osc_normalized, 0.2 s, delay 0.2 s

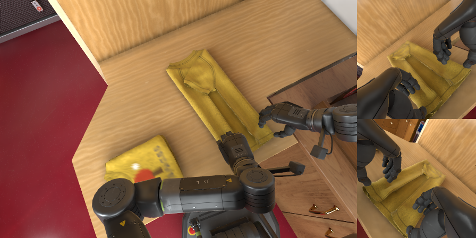R 348 -159 862, -2 14 -99, 86 50 5, 36, tips 15 21 124, 21 72 126, 4 72 125, -13 73 121, -28 75 109. L 320 -35 863, 4 -14 -99, -100 7 -5, 36, tips 15 -21 124, 21 -73 125, 4 -72 125, -12 -73 122, -28 -75 109. Base. Camera 245 159 1532, 33 -8 -94, -33 -94 -3

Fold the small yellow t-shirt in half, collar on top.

[0.000, 0.003, -0.044, 0.000, 0.000, 0.000, 0.25, 0.000, 0.000, 0.000, 0.000, 0.000, 0.000, 0.000, 0.000, 0.000, 0.000, 0.000, 0.000, 0.000, 0.000, 0.000, 0.000, -0.001, -0.044, 0.000, 0.000, 0.000, 0.24, 0.000, 0.000, 0.000, 0.000, 0.000, 0.000, 0.000, 0.000, 0.000, 0.000, 0.000, 0.000, 0.000, 0.000, 0.000, 0.000, 0.000, 0.000]
